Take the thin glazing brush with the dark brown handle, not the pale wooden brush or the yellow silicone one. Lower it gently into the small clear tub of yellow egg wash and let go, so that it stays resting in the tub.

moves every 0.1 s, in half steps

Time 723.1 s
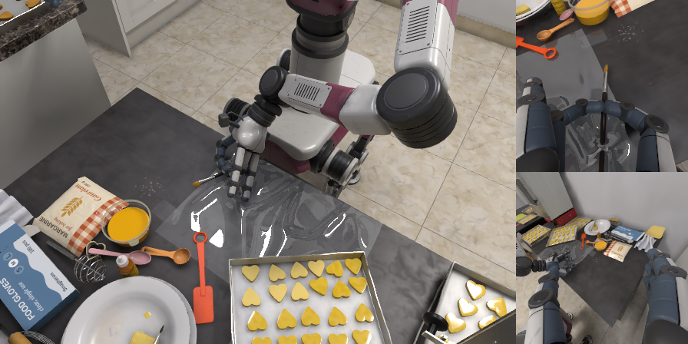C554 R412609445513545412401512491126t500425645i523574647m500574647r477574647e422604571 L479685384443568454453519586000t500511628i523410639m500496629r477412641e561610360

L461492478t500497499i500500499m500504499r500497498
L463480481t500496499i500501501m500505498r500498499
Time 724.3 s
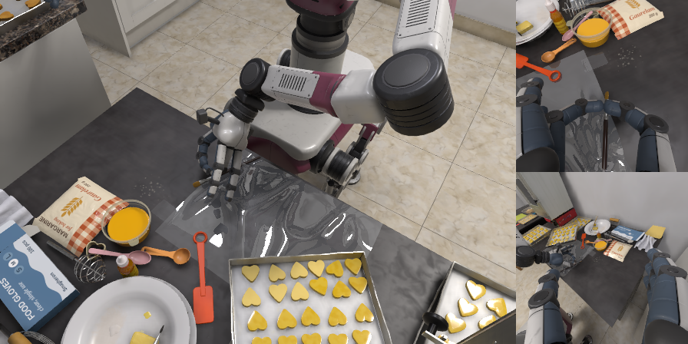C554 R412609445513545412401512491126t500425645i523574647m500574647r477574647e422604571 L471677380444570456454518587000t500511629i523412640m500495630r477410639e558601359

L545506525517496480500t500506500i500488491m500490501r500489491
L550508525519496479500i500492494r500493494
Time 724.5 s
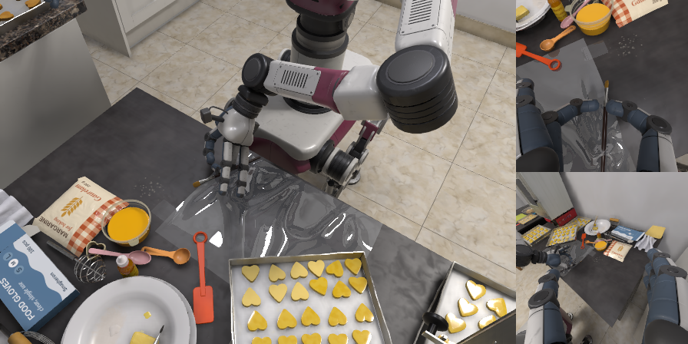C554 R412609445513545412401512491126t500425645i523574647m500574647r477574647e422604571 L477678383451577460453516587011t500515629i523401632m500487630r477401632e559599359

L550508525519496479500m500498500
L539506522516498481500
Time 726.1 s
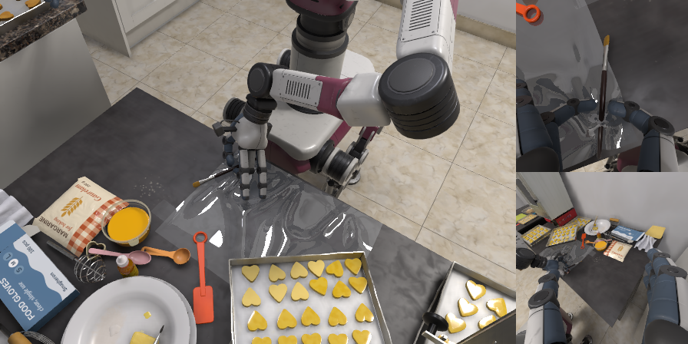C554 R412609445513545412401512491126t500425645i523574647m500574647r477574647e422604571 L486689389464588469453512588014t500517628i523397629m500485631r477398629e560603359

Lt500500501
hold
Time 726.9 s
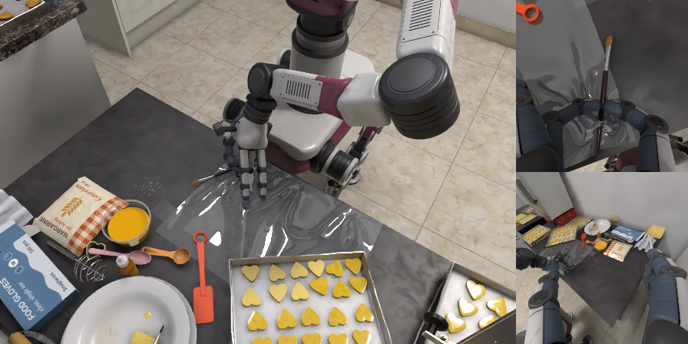C554 R412609445513545412401512491126t500425645i523574647m500574647r477574647e422604571 L486689389463588469453512588004t500512628i523397629m500491631r477398629e560603359

Lt500501500m500501499
Lt500499499i500501501m500505497r500502502
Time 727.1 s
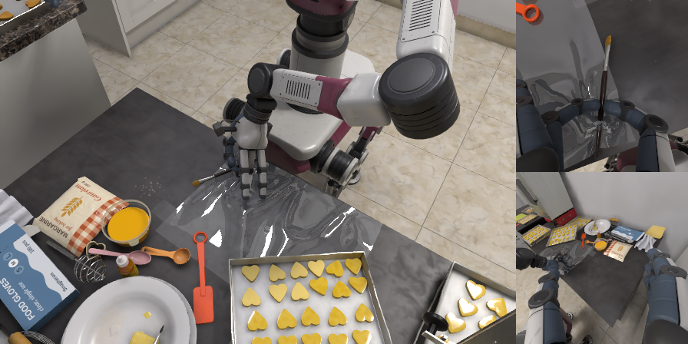C554 R412609445513545412401512491126t500425645i523574647m500574647r477574647e422604571 L486689389464588469453512588003t500511628i523397629m500490631r477398629e560603359

Lt500499499i500504503m500507497r500505504
Lt500498499i500505504r500506505
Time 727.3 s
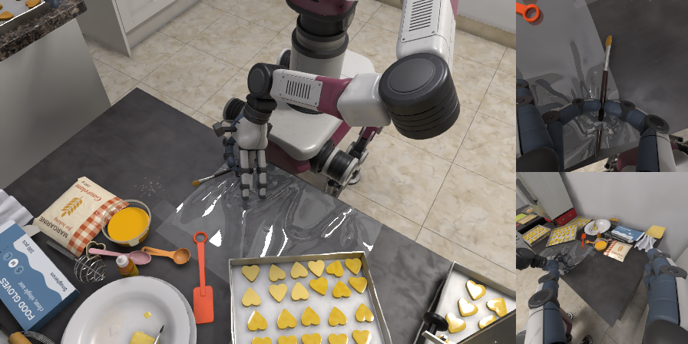C554 R412609445513545412401512491126t500425645i523574647m500574647r477574647e422604571 L486689389464588469453512588003t500512628i523400632m500491630r477401632e560603359

Li500506505m500507497r500506505
Lt500497498i500506505m500508496r500506505
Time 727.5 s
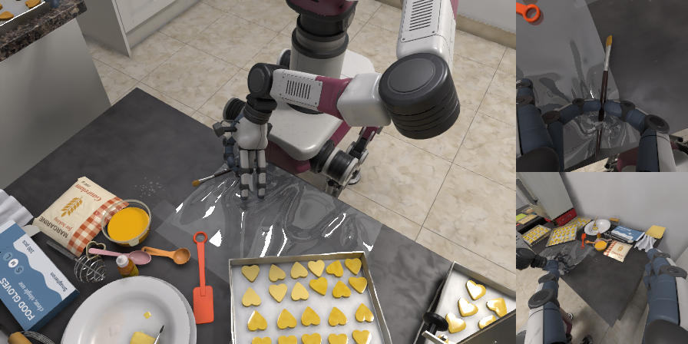C554 R412609445513545412401512491126t500425645i523574647m500574647r477574647e422604571 L486689389464588469453512588003t500512628i523403634m500491631r477403634e561603359

Lt500496498i500506505m500509495r500507505
Li500507505
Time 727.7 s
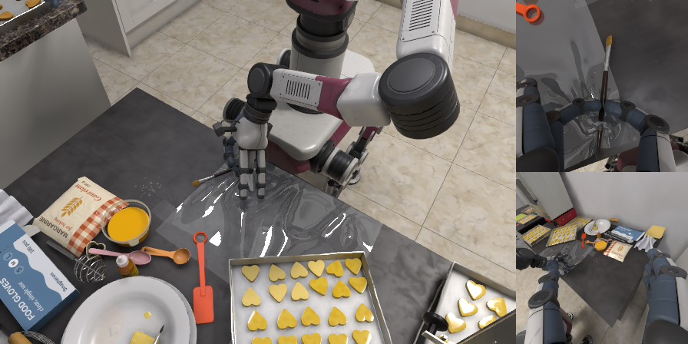C554 R412609445513545412401512491126t500425645i523574647m500574647r477574647e422604571 L486689389464588468453512587003t500512628i523406637m500492631r477404635e560603359

hold
Lr500507505
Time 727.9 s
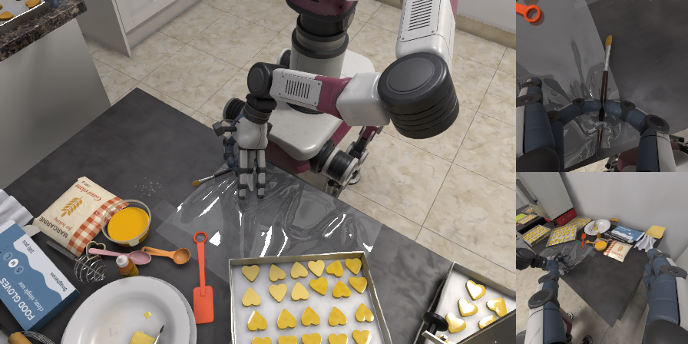C554 R412609445513545412401512491126t500425645i523574647m500574647r477574647e422604571 L486689389464588468453513587003t500512628i523410639m500492631r477405635e560603359

L500500500i500504502
L496494498i500504502
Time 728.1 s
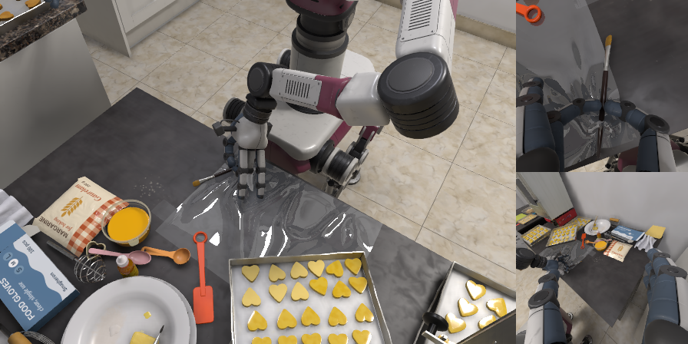C554 R412609445513545412401512491126t500425645i523574647m500574647r477574647e422604571 L486689389464588468453513587003t500512629i523413641m500492631r477406636e560603359

L492492497i500505503
L488490495i500505503m500508496r500507504
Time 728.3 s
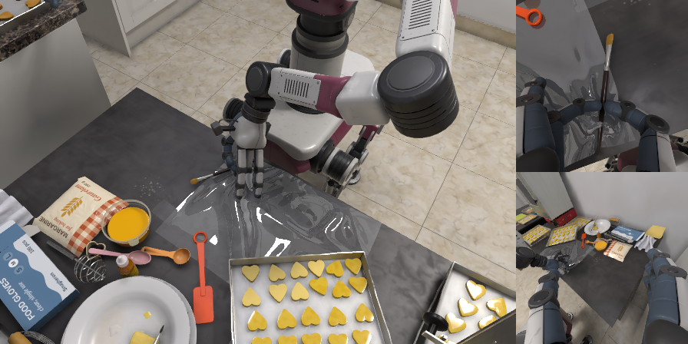C554 R412609445513545412401512491126t500425645i523574647m500574647r477574647e422604571 L485688388464588468453512587002t500512629i523415642m500492630r477410639e560602359

L486492493t500497498m500506497r500507504
L485494492t500498499i500500499m500504498
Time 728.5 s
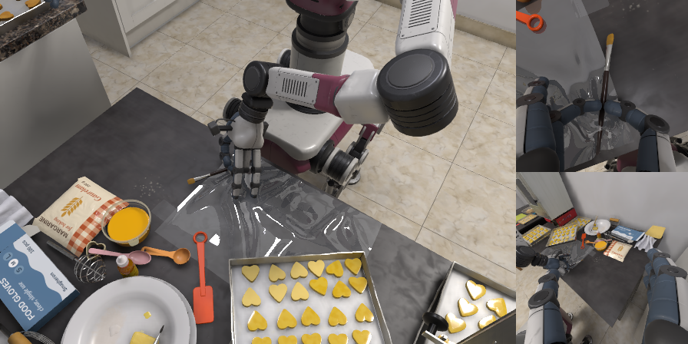C554 R412609445513545412401512491126t500425645i523574647m500574647r477574647e422604571 L484687387464588469453512588002t500512629i523418644m500492631r477414641e559601359

L489496493i500497498
Lr500499499
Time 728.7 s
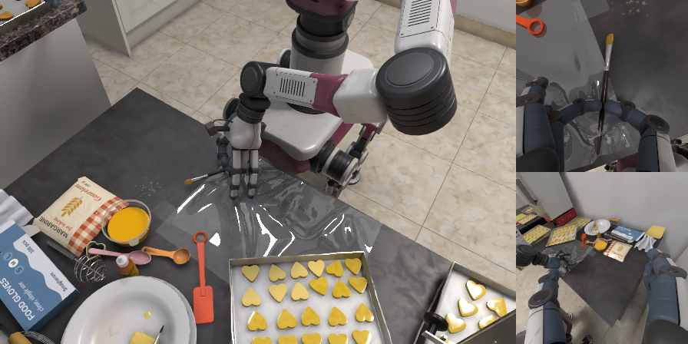C554 R412609445513545412401512491126t500425645i523574647m500574647r477574647e422604571 L483686387464588469453512588002t500512629i523416642m500492631r477415642e559601359

Li500496498
hold
Lr500498499
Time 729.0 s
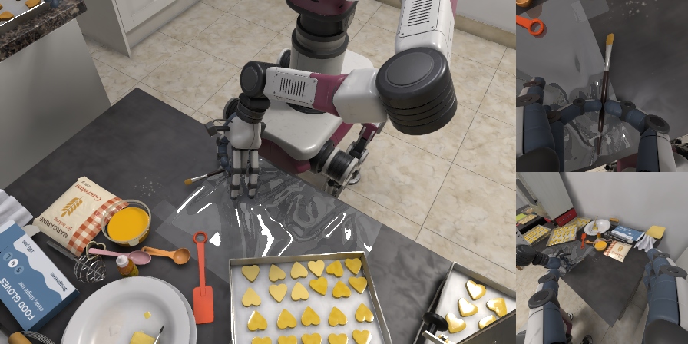C554 R412609445513545412401512491126t500425645i523574647m500574647r477574647e422604571 L483686387464588469453512588002t500512629i523414641m500492631r477414641e559601359

L495500497
L484498490
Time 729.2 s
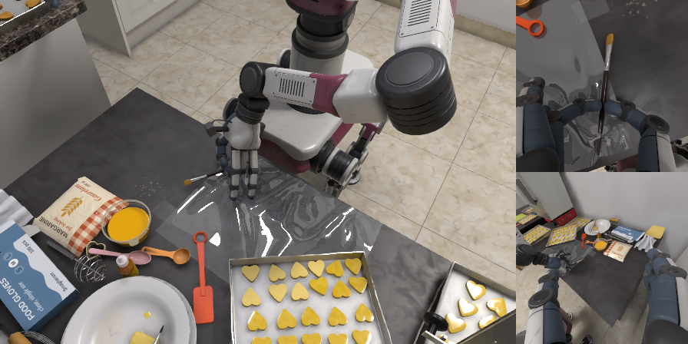C554 R412609445513545412401512491126t500425645i523574647m500574647r477574647e422604571 L482686386464588469453512588002t500512629i523413641m500492631r477413640e559601359

L477496488
L476496487
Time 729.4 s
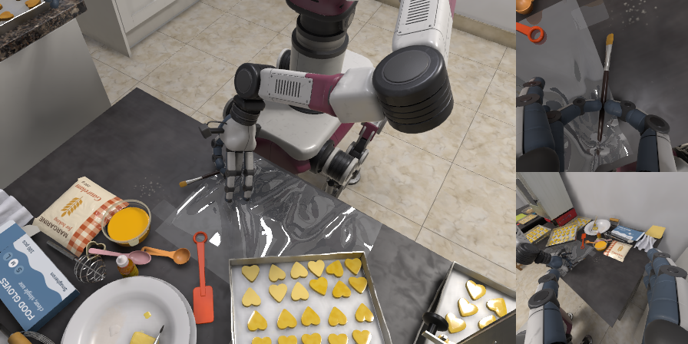C554 R412609445513545412401512491126t500425645i523574647m500574647r477574647e422604571 L479686385464588469453512588002t500512629i523413641m500492631r477413640e557600359

L476496487
L476498487i500499499r500499500
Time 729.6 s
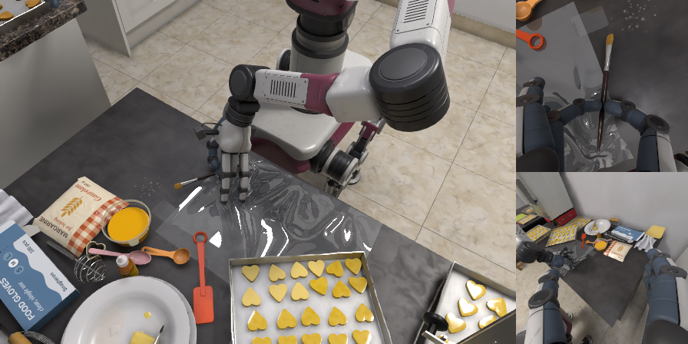C554 R412609445513545412401512491126t500425645i523574647m500574647r477574647e422604571 L477686383464588469453512588002t500512629i523413641m500492631r477413640e556600360

L477496488
L477492488
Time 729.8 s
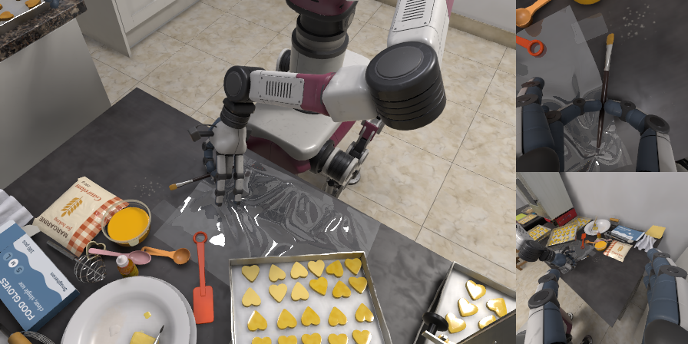C554 R412609445513545412401512491126t500425645i523574647m500574647r477574647e422604571 L475685382464588469453512588002t500512629i523413640m500492631r477411640e555599360

L477480488r500499499
L477468488
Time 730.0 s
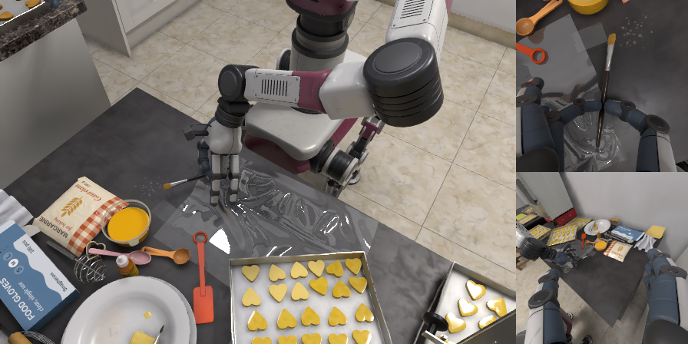C554 R412609445513545412401512491126t500425645i523574647m500574647r477574647e422604571 L472683381464588469453512588002t500512629i523412640m500492631r477411640e553598360

L478460487e496480501
L480460488r500501500
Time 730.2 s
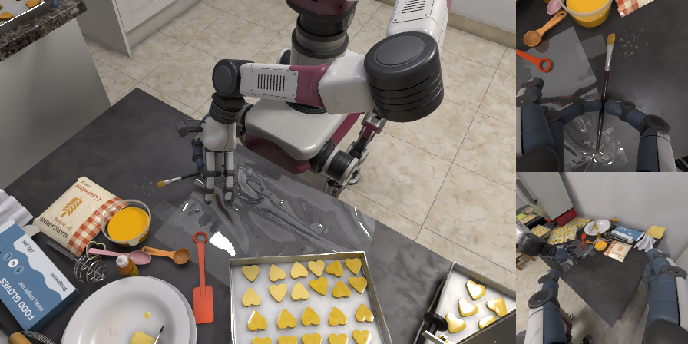C554 R412609445513545412401512491126t500425645i523574647m500574647r477574647e422604571 L469678379464588469453512588002t500512629i523412640m500492631r477411639e553595360

L489474493
hold
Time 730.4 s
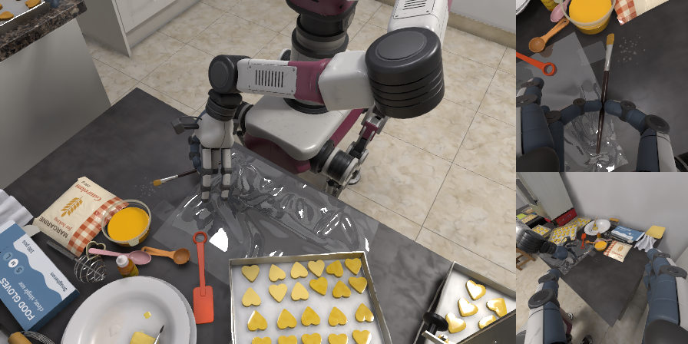C554 R412609445513545412401512491126t500425645i523574647m500574647r477574647e422604571 L468676379464588469453512588002t500512629i523412640m500492631r477412640e553594360

hold
L500500500
